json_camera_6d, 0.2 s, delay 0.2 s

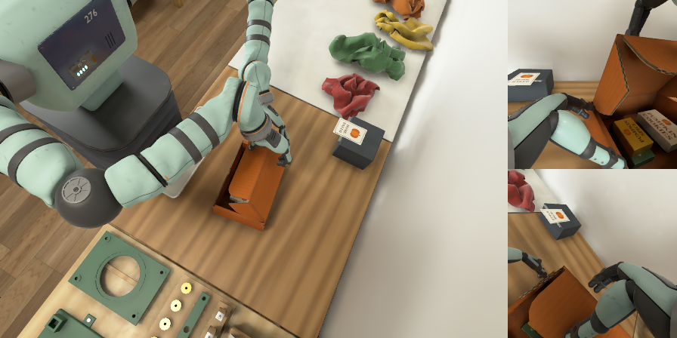R 36 -36 663, -18 34 92, 92 39 4, 65, tips 12 -6 104, 18 71 105, 3 71 105. L 37 -70 798, -30 89 33, -94 -34 6, 79, tips 20 7 105, 23 -86 105, 3 -84 105. Base. Camera 780, 6 -38 -92
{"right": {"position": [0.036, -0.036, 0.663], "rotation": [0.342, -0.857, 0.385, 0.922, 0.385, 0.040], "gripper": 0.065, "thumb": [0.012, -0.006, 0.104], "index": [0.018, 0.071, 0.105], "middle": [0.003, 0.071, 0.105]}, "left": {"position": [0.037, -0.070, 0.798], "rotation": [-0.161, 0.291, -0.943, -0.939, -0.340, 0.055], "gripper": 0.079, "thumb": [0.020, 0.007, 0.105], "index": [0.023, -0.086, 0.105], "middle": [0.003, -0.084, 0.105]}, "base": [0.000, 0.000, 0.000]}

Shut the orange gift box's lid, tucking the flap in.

{"right": {"position": [0.031, -0.038, 0.665], "rotation": [0.342, -0.860, 0.380, 0.928, 0.372, 0.007], "gripper": 0.053, "thumb": [0.013, 0.008, 0.105], "index": [0.018, 0.070, 0.106], "middle": [0.003, 0.072, 0.105]}, "left": {"position": [0.035, -0.065, 0.806], "rotation": [-0.159, 0.305, -0.939, -0.939, -0.341, 0.048], "gripper": 0.064, "thumb": [0.013, 0.004, 0.106], "index": [0.018, -0.083, 0.106], "middle": [0.003, -0.084, 0.105]}, "base": [0.000, 0.000, 0.000]}
